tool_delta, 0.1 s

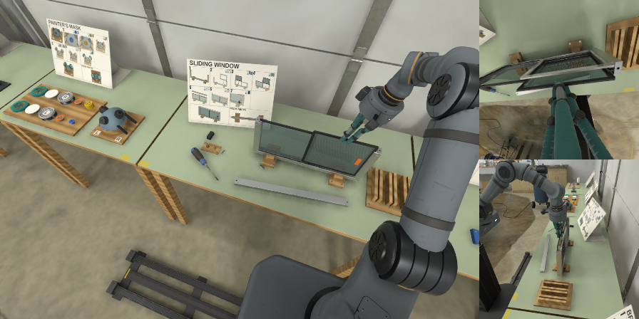R 377 629 529, -20 98 8, 96 19 19, 10. Base. Camera 880, 0 82 57, 100 0 0

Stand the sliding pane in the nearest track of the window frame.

R498502501500500501490 B500500500
